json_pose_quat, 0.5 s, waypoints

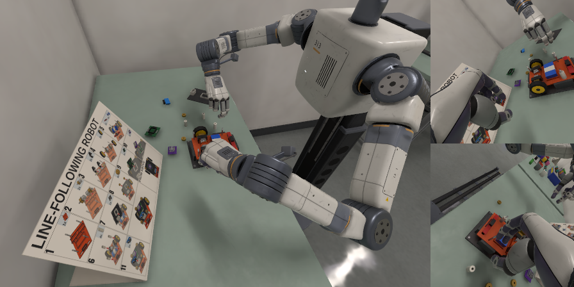R 442 -85 128, 3 1 -100, -15 99 1, 30, tips 15 25 124, 24 69 125, 7 69 126, -10 41 66, -21 39 59. L 537 209 188, 13 -31 -94, -36 87 -34, 11, tips 15 -29 124, 15 -66 126, 6 -43 74, -10 -40 65, -21 -39 59. Base. Camera 646 549 657, -20 -65 -73, -97 25 4
{"right": {"position": [0.442, -0.085, 0.128], "rotation": [0.015, -0.073, 0.997, 0.005], "gripper": 0.030, "thumb": [0.015, 0.025, 0.124], "index": [0.024, 0.069, 0.125], "middle": [0.007, 0.069, 0.126], "ring": [-0.010, 0.041, 0.066], "little": [-0.021, 0.039, 0.059]}, "left": {"position": [0.537, 0.209, 0.188], "rotation": [0.036, -0.190, 0.966, -0.169], "gripper": 0.011, "thumb": [0.015, -0.029, 0.124], "index": [0.015, -0.066, 0.126], "middle": [0.006, -0.043, 0.074], "ring": [-0.010, -0.040, 0.065], "little": [-0.021, -0.039, 0.059]}, "base": [0.000, 0.000, 0.000]}

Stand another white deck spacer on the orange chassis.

{"right": {"position": [0.443, -0.124, 0.059], "rotation": [-0.001, -0.105, 0.994, 0.000], "index": [0.024, 0.070, 0.125], "ring": [-0.010, 0.040, 0.065], "little": [-0.021, 0.039, 0.060]}, "left": {"position": [0.537, 0.210, 0.188], "middle": [0.006, -0.043, 0.075], "ring": [-0.010, -0.040, 0.066], "little": [-0.021, -0.040, 0.059]}}
